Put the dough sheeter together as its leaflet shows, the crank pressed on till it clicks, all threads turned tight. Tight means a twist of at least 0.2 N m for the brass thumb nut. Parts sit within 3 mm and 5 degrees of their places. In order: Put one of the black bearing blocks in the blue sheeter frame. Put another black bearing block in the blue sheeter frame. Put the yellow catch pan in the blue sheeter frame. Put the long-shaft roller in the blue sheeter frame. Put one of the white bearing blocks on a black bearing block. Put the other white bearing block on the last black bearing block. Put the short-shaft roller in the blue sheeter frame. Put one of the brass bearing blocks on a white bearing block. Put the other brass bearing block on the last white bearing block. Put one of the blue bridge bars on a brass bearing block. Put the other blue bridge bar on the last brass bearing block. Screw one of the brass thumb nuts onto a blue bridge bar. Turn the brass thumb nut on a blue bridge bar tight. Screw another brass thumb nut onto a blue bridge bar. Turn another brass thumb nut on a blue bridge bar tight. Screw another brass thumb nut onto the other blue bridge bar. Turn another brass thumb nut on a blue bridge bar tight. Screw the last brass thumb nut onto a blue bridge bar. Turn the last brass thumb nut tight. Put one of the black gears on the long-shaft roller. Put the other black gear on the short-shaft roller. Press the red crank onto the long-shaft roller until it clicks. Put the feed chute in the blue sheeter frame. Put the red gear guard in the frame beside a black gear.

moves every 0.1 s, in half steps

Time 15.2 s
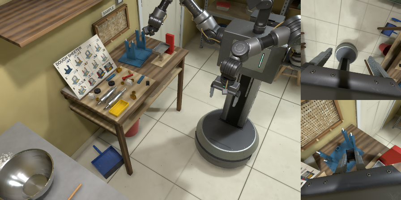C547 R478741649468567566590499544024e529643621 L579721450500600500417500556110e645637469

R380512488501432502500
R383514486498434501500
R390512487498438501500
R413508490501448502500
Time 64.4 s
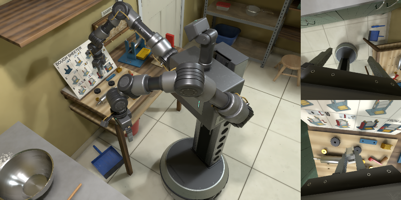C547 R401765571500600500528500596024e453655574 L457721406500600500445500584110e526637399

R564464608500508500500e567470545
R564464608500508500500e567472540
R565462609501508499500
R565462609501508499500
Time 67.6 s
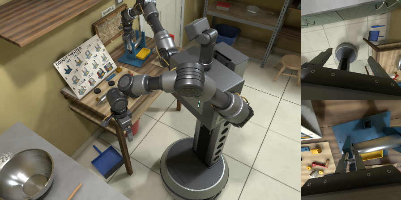C547 R445768645500600500546500589024e484662603 L457721406500600500445500584110e526637399

hold
R500502500
hold
hold
hold
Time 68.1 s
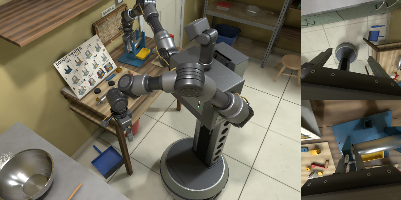C547 R445769645500600500546500589024e484663603 L457721406500600500445500584110e526637399

R500500500500500500513
hold
hold
hold
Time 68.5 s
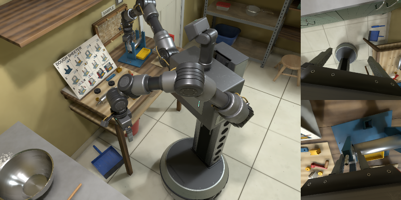C547 R445769645500600500546500589037e484663603 L457721406500600500445500584110e526637399

R501484499
R501456499
R500422500
R500392500
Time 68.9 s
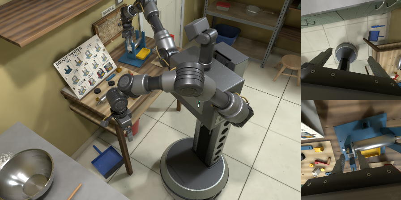C547 R445758645500600500546500589037e485658600 L457721407500600500445500584110e526637399

R501390499
R500414497
R499448499
R499480501
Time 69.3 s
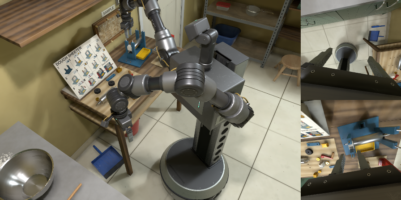C547 R445742645500600501546500589037e487649594 L458721406500600500445500584110e526637399

hold
hold
hold
R501498499
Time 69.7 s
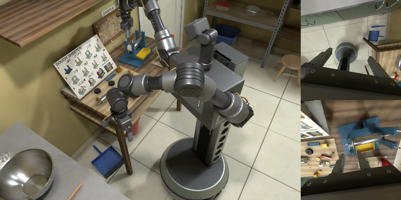C547 R445742645500600500546500589037e487648594 L457721406500600500445500584110e526637399

hold
hold
R503500500
hold
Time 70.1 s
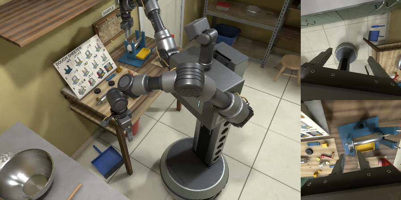C547 R445742645500600500546500589037e487648594 L457721407500600500445500584110e526637399

R501498499
hold
hold
B500500501
B496500510
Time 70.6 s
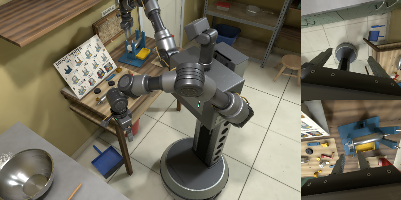C547 R445742645500600500546500589037e487648594 L457721406500600500445500584110e526637399

B490500527
R501498499 L504498498 B484499546
R503496497 L507498496 B480499557
R500496494 B478499561
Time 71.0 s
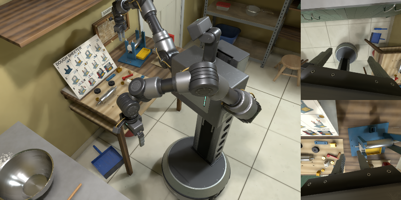C547 R431742633500600500535500594037e479648587 L472721397500600500435500576110e541637399

B479499557
R498502501 B483499547
R500502503 B489500531
B494500512
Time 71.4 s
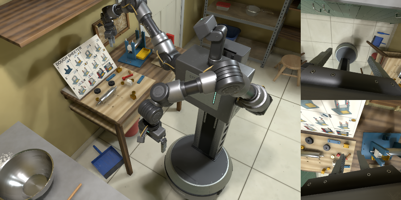C547 R417742616500600500521500598037e470648578 L491721389500600500425500566110e559637400

R501500502 L496500500 B490500501
L497500502 B477500498
B462500499
B451500500
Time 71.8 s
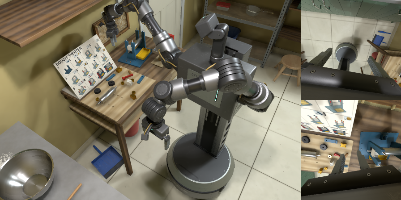C547 R422742622501600501521499598037e477648585 L496722396501600501425500566110e565637408

B446500501
B445500501
B450500501
B459500500
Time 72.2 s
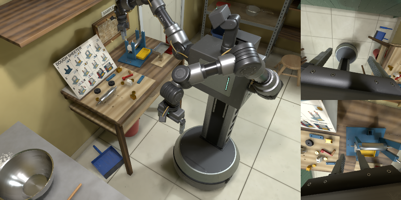C547 R439742641500600500521500598037e492648603 L513721414500600500425500566110e581637425

B472500500
B487500500
hold
R493500493
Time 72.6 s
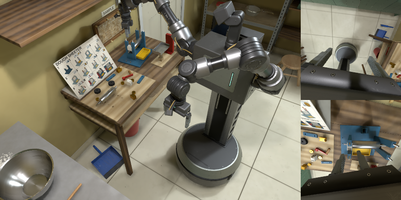C547 R444742647500600500521500598037e497648608 L519720420500600500425500566110e586637431

hold
hold
hold
hold
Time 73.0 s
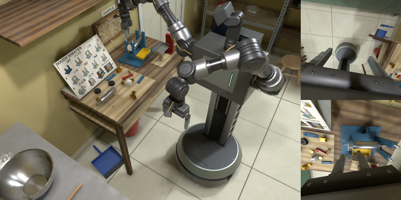C547 R444742646500600500521500598037e497648608 L518721420500600500425500566110e586637431

hold
hold
hold
hold
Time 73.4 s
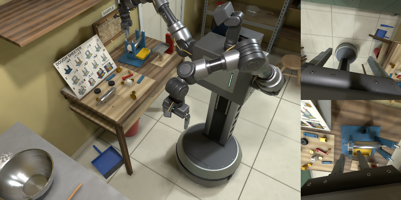C547 R443742646500600500521500598037e497648608 L518721419500600500425500566110e586637431

R504510476500504500504
R504520446500506500500
R505532414500510500500
R506540397500514500500
